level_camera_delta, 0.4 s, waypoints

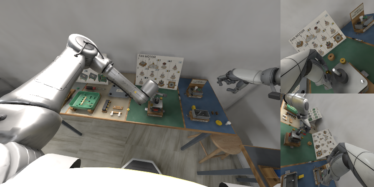R 445 355 352, 11 96 25, -59 -14 80, 12, tips 16 30 123, 18 71 124, 6 47 80, -11 43 71. L 91 559 450, 0 100 0, -23 0 -97, 3, tips 17 -35 123, 19 -63 123, 7 -47 71, -11 -45 62. Base. Head 7 49. Camera 683, 0 75 66, 100 0 0

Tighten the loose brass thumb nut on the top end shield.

R500500500t500500500i501500500m500500500r500500500 L498502502500533500497t504474488i504521488m500499497r499498498 B500500500
